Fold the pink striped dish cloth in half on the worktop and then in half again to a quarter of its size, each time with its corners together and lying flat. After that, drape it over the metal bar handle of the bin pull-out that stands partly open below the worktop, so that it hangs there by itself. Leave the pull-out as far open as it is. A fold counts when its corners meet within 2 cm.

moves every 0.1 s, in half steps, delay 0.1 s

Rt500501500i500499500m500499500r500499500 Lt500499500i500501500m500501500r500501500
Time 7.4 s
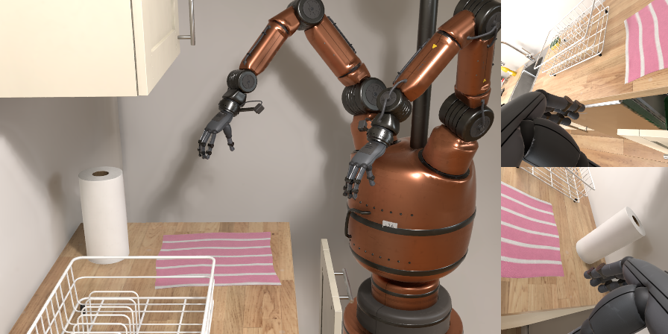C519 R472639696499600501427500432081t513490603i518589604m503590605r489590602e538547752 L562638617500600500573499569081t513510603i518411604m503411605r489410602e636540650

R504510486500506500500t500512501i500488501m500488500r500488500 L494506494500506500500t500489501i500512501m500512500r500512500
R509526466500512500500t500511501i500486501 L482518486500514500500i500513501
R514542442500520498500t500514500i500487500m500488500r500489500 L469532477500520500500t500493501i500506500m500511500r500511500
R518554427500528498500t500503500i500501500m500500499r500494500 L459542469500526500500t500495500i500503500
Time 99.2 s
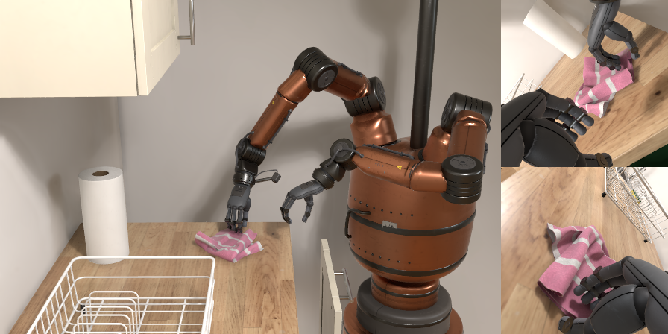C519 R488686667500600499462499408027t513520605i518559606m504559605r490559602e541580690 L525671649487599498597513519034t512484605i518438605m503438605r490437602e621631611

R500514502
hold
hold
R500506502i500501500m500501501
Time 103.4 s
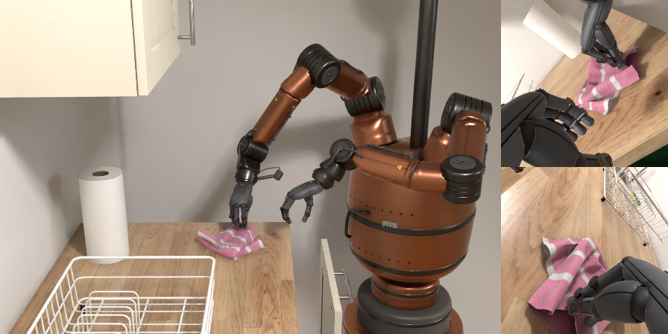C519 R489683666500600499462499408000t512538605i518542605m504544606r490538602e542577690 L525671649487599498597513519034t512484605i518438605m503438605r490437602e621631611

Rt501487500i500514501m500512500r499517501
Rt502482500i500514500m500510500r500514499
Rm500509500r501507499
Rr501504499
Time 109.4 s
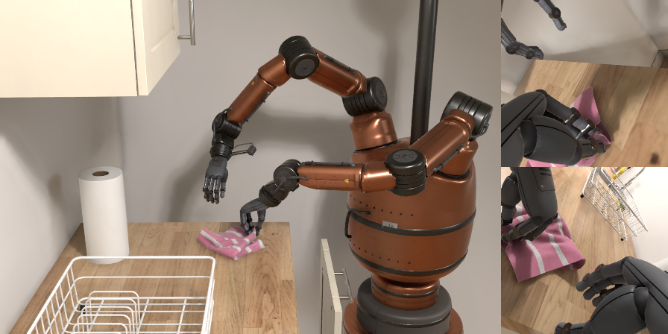C519 R471670687498600493469493405040t513513605i518566605m503566605r490566602e530573705 L497688665499600501592501462000t513469606i519456606m503459606r490461603e592633629

Lt502474489m502508496
Li493511495
hold
Li494513495
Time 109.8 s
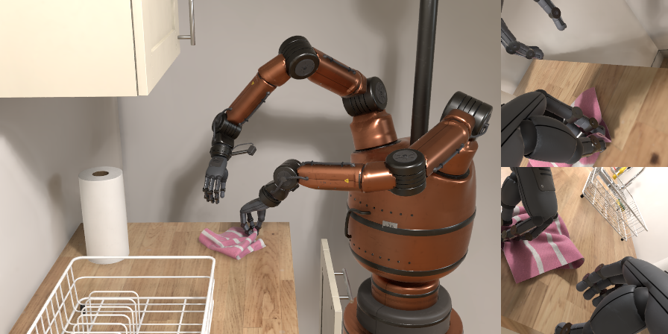C519 R471670687498600493469493405040t513513605i518566605m503566605r490566602e530573705 L497688665499600501592502462000t514468605i522457606m505459606r490461603e592633629

Li497516494
hold
hold
hold
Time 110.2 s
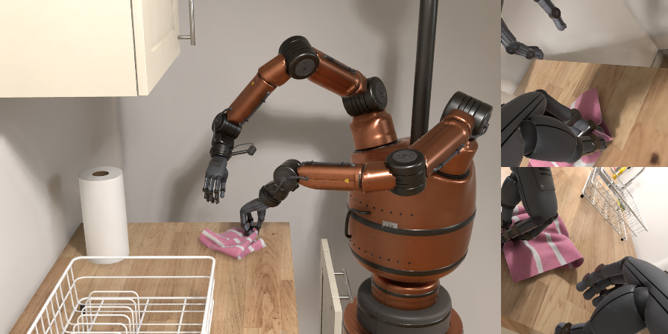C519 R471670687498600493469493405040t513513605i518566605m503566605r490566602e530573705 L497688665499600501592501462000t516468606i522457606m505460606r490461603e592633629

Li493512495
L500494500
L498476494500494502500i496514494
L496456486500490504500
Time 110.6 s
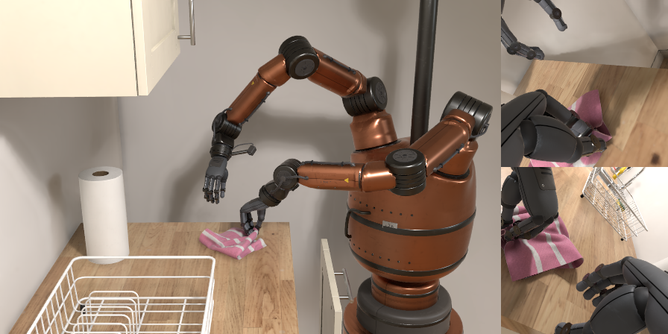C519 R471670687498600493469493405040t513513605i518566605m503566605r490566602e530573705 L497687665499600501593502462000t515468606i514456606m505462605r490461603e592632629

L496442482500488504500
L494438482502486506500e506476488
L487436476502482508500e506478490
L483438468502478508500e502474492
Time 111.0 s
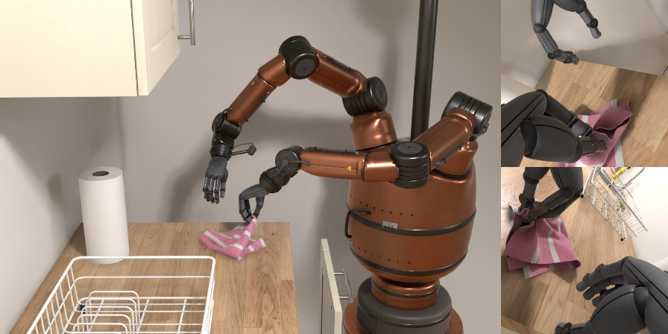C519 R471670687498600493469493405040t513513605i518566605m503566605r490566602e530573705 L495676661495600501595505470000t515468606i514456606m505463605r490461603e593627626

L477442461500474510500e502474494
L473448455500470512500
L469450453500468514500
L469456453500468514500
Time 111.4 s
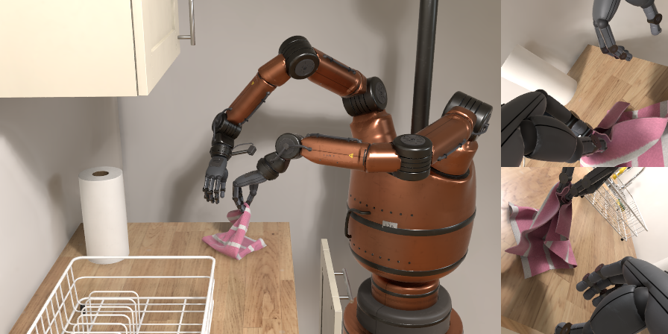C519 R471670687498600493469493405040t513513605i518566605m503566605r490566602e530573705 L489663652487599501599513492000t515468606i514456606m505462605r490461603e594621625

L467468451500470514500
L467480451498470514500e488502510
L465494449496470516500e490514512
L465506451496472516500
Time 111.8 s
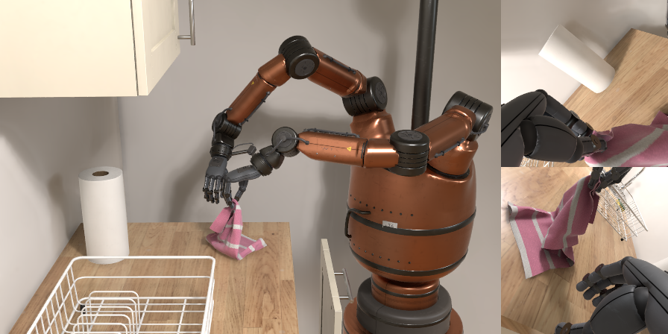C519 R471670687498600493469493405040t513513605i518566605m503566605r490566602e530573705 L482657642478598497597522512000t515468606i514456606m505462605r490461603e592619626

L469512457496476516500
L477510467496480512500
L488506482
hold
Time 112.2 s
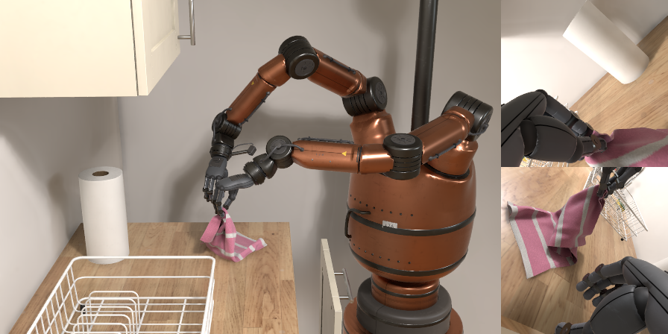C519 R471670687498600493469493405040t513513605i518566605m503566605r490566602e530573705 L475659633469595490590533529000t515468606i514456606m505462605r490461603e589622629

L500500500500500502500
hold
hold
hold
hold
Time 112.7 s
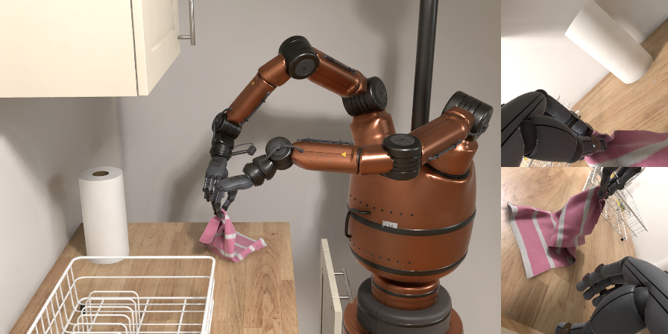C519 R471670687498600493469493405040t513513605i518566605m503566605r490566602e530573705 L475659632468594489589534530000t515468606i514456606m505462605r490461603e589623630

L496514488498502504500
L489528474498504506500
L485538466498504508500
L485542464496504510500
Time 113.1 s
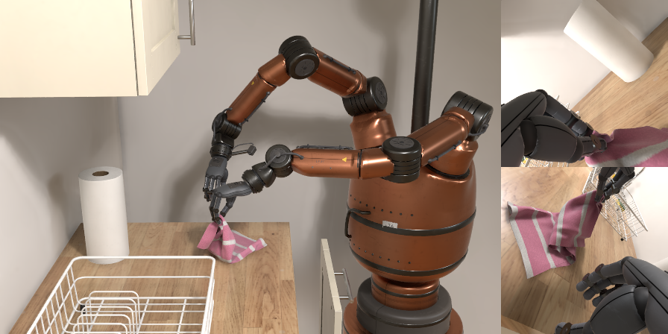C519 R471670687498600493469493405040t513513605i518566605m503566605r490566602e530573705 L473663628465593489589537528000t515468606i514456606m505462605r490461603e589625630

L489544470496504510500
L491544474496504510500
L493544480496506510500
L496544486498506510500
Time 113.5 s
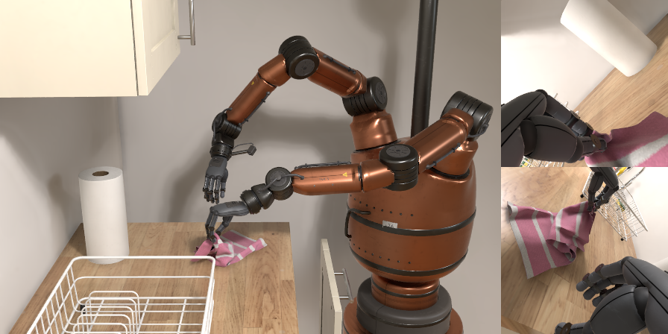C519 R471670687498600493469493405040t513513605i518566605m503566605r490566602e530573705 L470673622458590488587544524000t515468606i514456606m505462605r490461603e588630632

L498540488498504510500
L500536490498502508500t500474489
Lt499483493i502508497m499499499r499495500
L500502498t498500498i503496500m499487501r499488501
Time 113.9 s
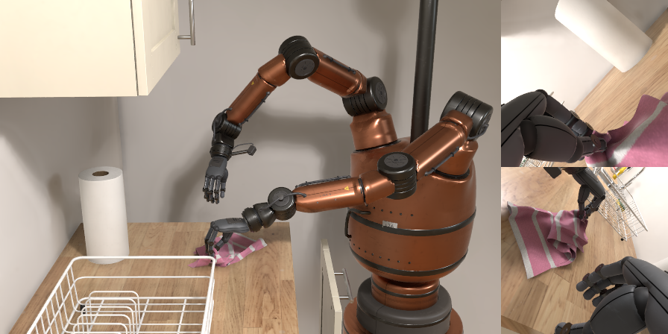C519 R471670687498600493469493405040t513513605i518566605m503566605r490566602e530573705 L469681620452587488585549521000t515468606i515456606m505462605r490461603e588637635

L500494500t497512499i502489499m499480501r499481501
L502490502t496504500i502497499m499492501r501495499
L510474502t498513500i501487499m499487500r501489499
R502500500t500501500i500499500 L520456501t499504500i501495500m500496500r501496499
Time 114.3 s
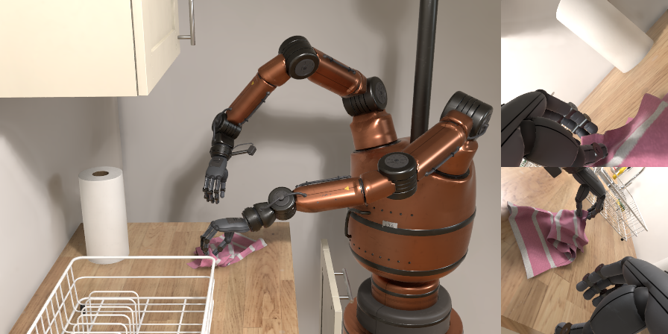C519 R471670687498600493469493405040t513513605i518566605m503566605r490566602e530573705 L470679620452587488584549521013t513474605i518449605m504448606r489448603e588637634

R504500496 L536446507502500494500t500509500i500490500m500491500r500490500e539480455
R508500494r500498500 L551446519504502488500t500503500i500497500m500497500r500496500e545472451
R514500490t500507500i500497500m500498500 L567454532505502478500t500503500i500497500m500497500r500497500e547460451
R518500484t500503500m500496500r500497500 L577468546507500472500m500500499e539460459
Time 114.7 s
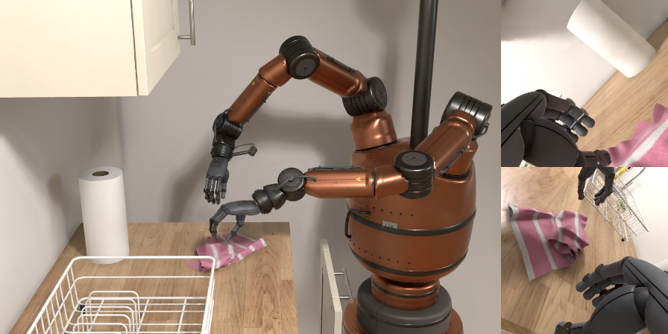C519 R472671687498600493469493405039t513514605i518565605m503566605r490565602e531573705 L477670621455589489586546521029t512481605i518440605m503440606r489439602e596633625

R522504481t500506499i500496500m500498500 L576488558507500470500
R523508479t500501500m500497500r500497500 L566500564507500472500t500499500i500501500m500501500r500501500
R525510477t500505499i500497499m500499499e516502482 L554514567505502476500
R527512477500498500500t500500501i500498500m500497500r500498500 L544526569505502480500t500498499i499500500m500499500r500502500
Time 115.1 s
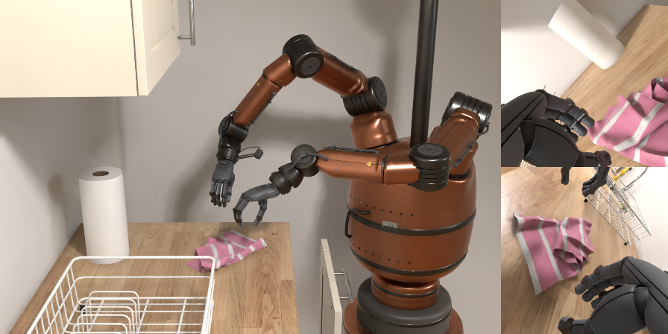C519 R476672683498600493469493405030t513519604i518561605m503562605r490562602e533572703 L493666633474596494594526523029t512482605i518439605m503440605r490439602e603626619

R529512475t500504499i500497500m500499500 L538530571506500482500t500499500i500501500m500501500r500501500
R527512475500498500500t500499500i500499500m500498500r500498500 L534530571506500482500t500499500i499500500m500501500r500501500
R523508479t500505499i500498500m500499500 L530526561504502484500t501494499i500503500m500502500e486510510
R520506483500498500500t500498500i500501500m500498500 L523520545502502488500t501500500i500501500m500501500
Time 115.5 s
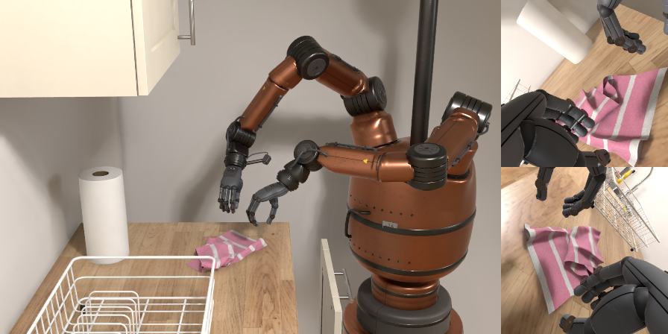C519 R483675677498600493470493405025t513521604i518558605m503560605r490560602e536572699 L503673650490599498597511522027t512480605i517440605m503441605r490441602e602626619

R512504492i500501500 L515510526502500494500t500501500
hold
L500500502
hold
hold
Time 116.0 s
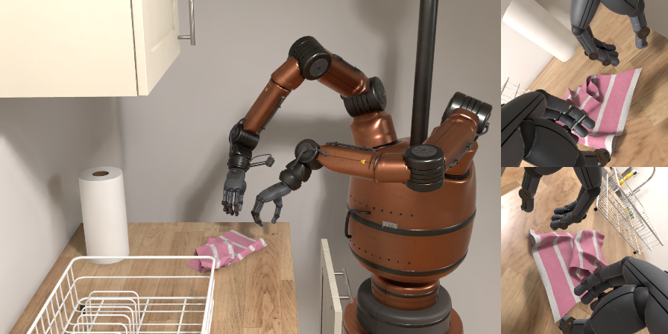C519 R485675675498600493471493405026t513520604i518559605m503558605r490559602e538573698 L506675654494600498597507522026t513480604i518441605m503441605r490441602e601627620

hold
R496514494i500501500m500501500r500501500 L496514492t500501500i500499500m500499500r500499500
R490528488t500498500m500502500r500502500 L492530482500500498500t500502500i500498500m500498500r500498500
R488536484500498500500i500501500 L487538476502498496500
R488536486i500501500 L489538478
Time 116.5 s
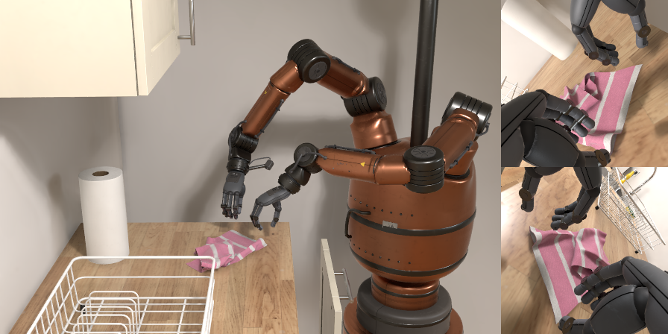C519 R484677674498600493471493405027t513520604i518559605m503559605r490559602e536575697 L505677653494600499597506522026t513480604i518441605m503441605r490440602e600628621

R492534492 L494534486500500498500t500501500
R496530496e492530490 L498530494
R500524498e496524490 L498526498
R500522500e494520494 L500522498
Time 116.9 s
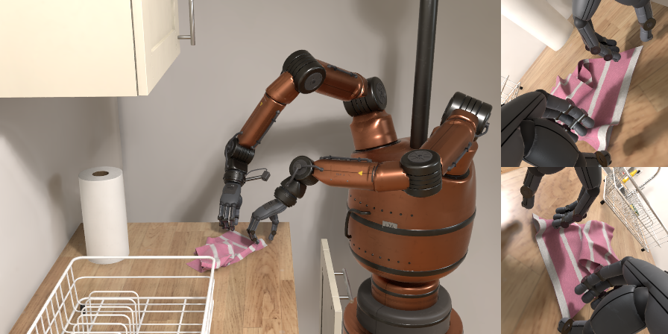C519 R482686672498600493472493404030t513518604i518560605m503560605r490561602e534582695 L503686649496600499597504523030t513482604i518440605m503440605r490439602e600631622

R500514500 L502514500
hold
Rt500500501
hold
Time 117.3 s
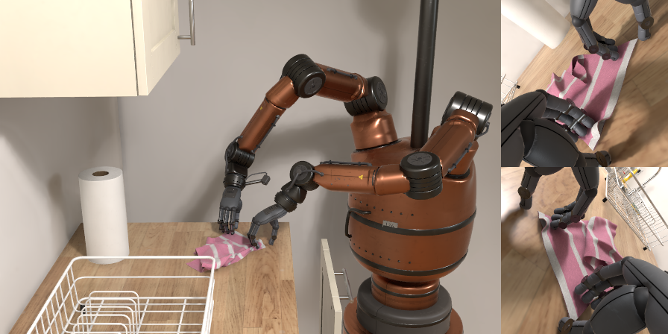C519 R482688672498600493472493404029t513518604i518560605m503560605r490561602e533585695 L503689649496600499597504523029t512482604i518440605m503440605r490439602e600633623

R502506500498500500500
Rt499499501 Lm500499501
R500506500
R500504500t500504500i500496500m500496500r500495500 Lt500495500i500505500m500504500r500505500
Rt500505500 Lm500505500
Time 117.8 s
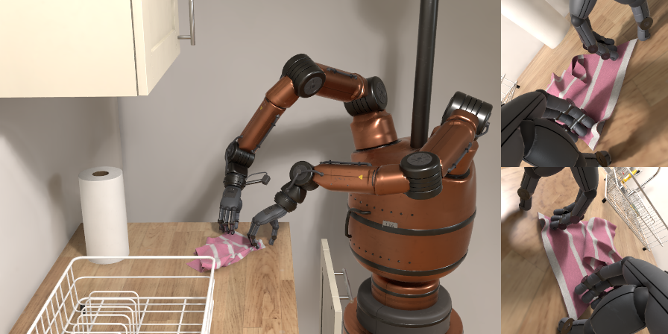C519 R482688671498600493472492404030t512518605i518560605m503560605r490561602e533584695 L503689649496600499597504523030t512482604i518440605m503440605r490439602e600633622

Rt500506500i500496500m500496500r500495500 Li500505500m500505500r500505500
Ri500496500m500496500r500495500 Lt500495500i500505500m500505500r500505500
Rt500506499i500496500m500496500r500495500 L498504498t500496500i500505500m500505500r500505500
Rt500507499i500496500m500496500r500495500 Lt500496500i500505500m500505500r500505500
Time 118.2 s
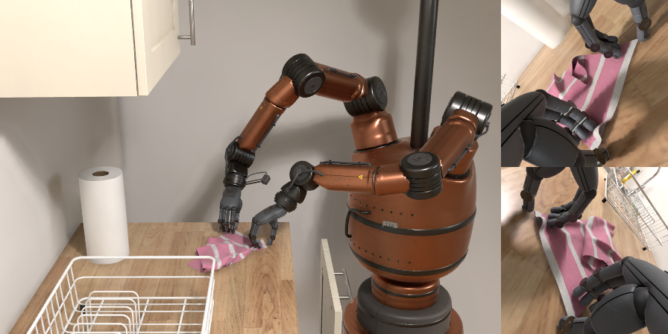C519 R482688672498600493472492404024t513520605i518556605m503556605r490556602e533584695 L503689649496600499597504523021t512478604i518445605m503445605r490444602e600633622

Ri500496500m500496500r500495500 Lt500495500i500505500m500505500r500506500
Rt500505500i500496500m500496500r500495500 Lt500494500i500505500m500505500r500506500
Rt500504500i500496500m500496500r500495500 Lt500494500i500506500m500505500r500506500
Rt500505500i500495500m500495500r500495500 Lt500493500i500506500m500505500r500506500
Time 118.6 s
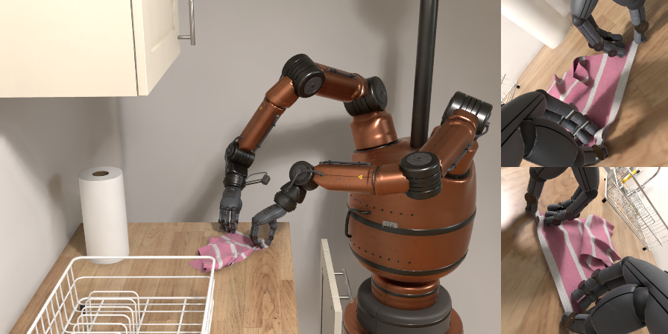C519 R482688672498600493472492404013t513525604i518551605m503551605r490549602e533584695 L503689649496600499597504523011t512474605i518451606m503451605r490452602e600633623

Rt500506500i500495500m500495500r500495500 Lt500492499i500506499m500505500r500506500
Rt500506500i500495500m500495500r500495500 Lt500491499i500507499m500506500r500506500
Rt500507500i500495500m500495500r500494500 Lt500492499i500506498m500506499
Rt500507499i500494499m500495500 Lt500496499m500501500
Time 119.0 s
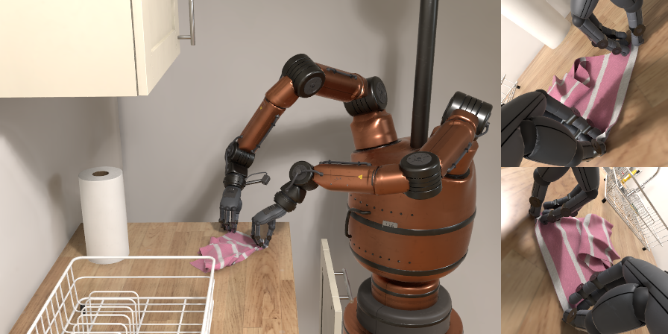C519 R482688672498600492472492404005t513528605i518546606m503546605r489543602e533584695 L503689649496600499597504523002t513470605i518456606m503455606r489458603e600633623

Rt500508499i500494498m500495500 L502506500t500488496i499505498m500504498
Rt500508499i500495498m500495500 Lt501480493i499509497m501506497
Lt502474489i498513494m501508496
Rt500509498i499499500m500497499 Li498513494
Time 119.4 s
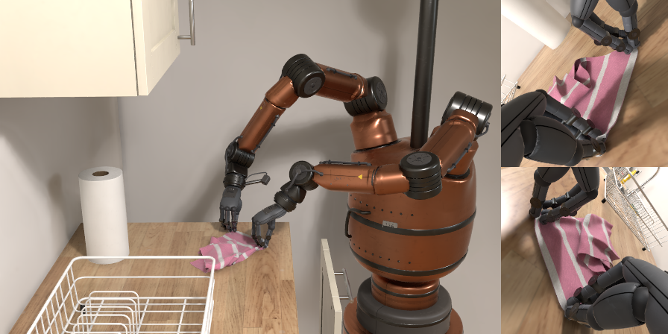C519 R482688671498600492472492404000t513533605i518541605m503541606r489538602e533584695 L503689649496600499597504523000t513470606i518457606m503456606r489461603e600633623

Rt501516494i499495498m501495497 Lt502476490i497513494m500507497
Rt502523491i498490496m501493496
Rt502524490i499488495m501492496
Rt502523490
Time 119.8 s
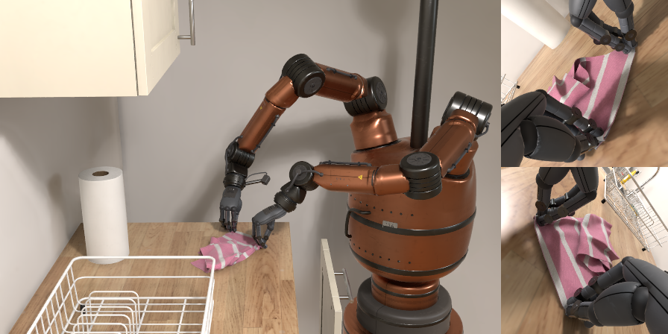C519 R482688671498600492472492404000t513535606i518541605m503541606r489538602e533584695 L503689649496600499597504523000t511460603i521458605m503459605r489461603e600633623

hold
Lt504485493
hold
hold
hold
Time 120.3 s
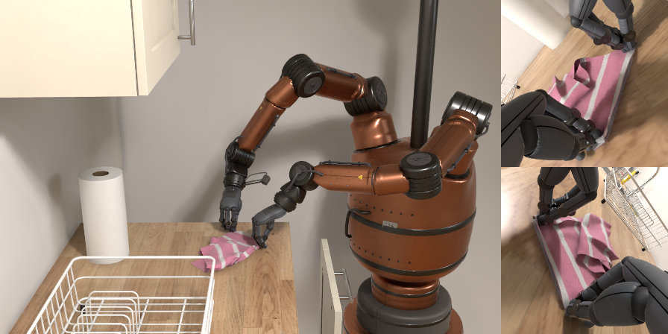C519 R482688671498600492472492404000t513535606i514541605m503540606r489538602e533584695 L503689649496600499597504523000t510457602i519458605m502458605r489461603e600633623

Li498511495
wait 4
R500502502 L502500498
R500488502 L500488498e502500498
R498474500 L498472496
R498464498t503523490 L498462496
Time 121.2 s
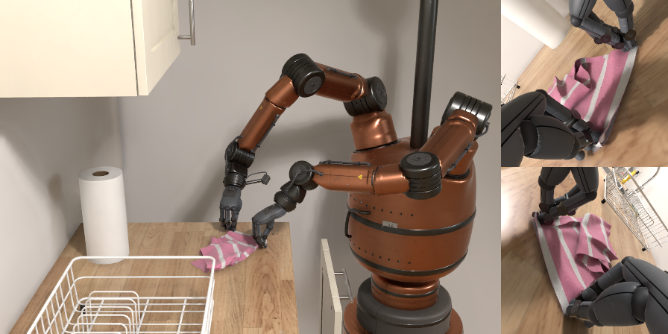C519 R481687671498600492472492404000t512535605i514542605m504538605r490538602e533583695 L503688649496600499597504523000t511455601i518461604m502458605r489461603e600633623

R498464498 L498462498
R498478498 L500478500
Rt501502499i503500500m500504500r500503500 Lt504490495
Rr500504500 Lt503497499i499504498m502504498r500497500
